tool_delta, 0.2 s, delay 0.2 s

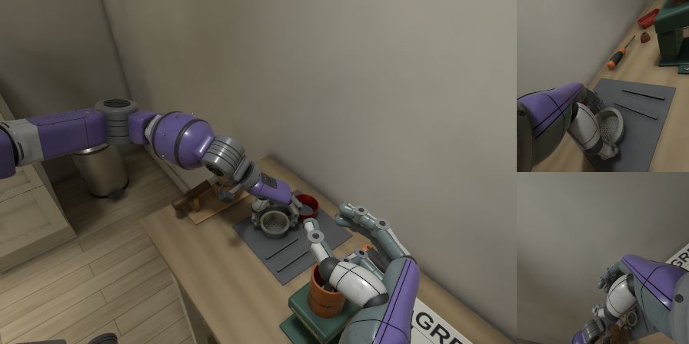R 76 277 227, -46 0 89, 87 17 46, 30, tips 15 24 124, 24 69 125, 6 70 125, -10 40 66. L 35 610 511, 2 100 1, -100 2 -6, 67, tips 15 -6 124, 24 -88 125, 6 -87 125, -10 -40 61. Base. Camera 646, 0 66 75, 100 1 0

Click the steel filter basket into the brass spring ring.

R500500500500500500499t500500500i500500500m500500500r500500499 L497503471500500500485t500493500i500502500m500503500r500499499 B500500500
